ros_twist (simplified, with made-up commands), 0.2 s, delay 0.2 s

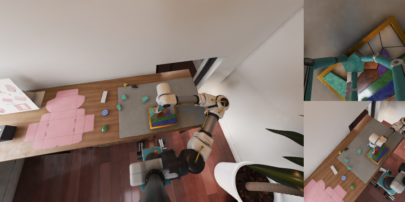R 459 -137 903, -1 -1 -100, -94 -34 1, 37, tips 0 -25 199, 20 12 199, -22 13 200. Base. Camera 177 -17 1725, 39 -6 -92, -17 -99 0

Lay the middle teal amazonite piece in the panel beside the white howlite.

twist: {linear: {x: -0.010, y: 0.000, z: -0.003}, angular: {x: 0.01, y: 0.05, z: 0.00}}
gripper: {position: 0.022}
thumb: {thumb_x: 0.000, thumb_y: 0.000, thumb_z: 0.000}
index: {index_x: 0.000, index_y: 0.000, index_z: 0.000}
middle: {middle_x: 0.000, middle_y: 0.000, middle_z: 0.000}
cmd_vel: {linear: {x: 0.000, y: 0.000}, angular: {z: 0.00}}
